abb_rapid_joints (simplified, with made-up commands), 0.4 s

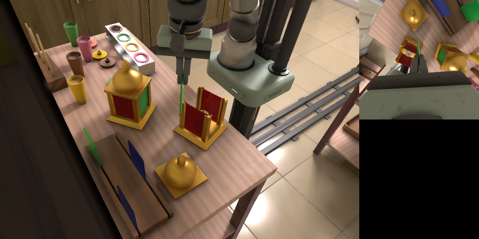R joints -24 23 7 73 -3 84 -19, 519 259 236, 0 0 -100, 76 -64 0, 2. Torso joints 515. Camera 824 664 632, -41 -55 -73, -82 57 3
MoveAbsJ [-23.6,22.9,7.2,73.3,-3.0,83.9,-19.3], v10, fine, tool0;
g_MoveTo 2.2;
Set_torso [514.9];

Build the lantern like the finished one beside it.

MoveAbsJ [-30.7,15.9,5.4,83.3,-1.8,80.9,9.8], v200, fine, tool0;
g_MoveTo 0.0;
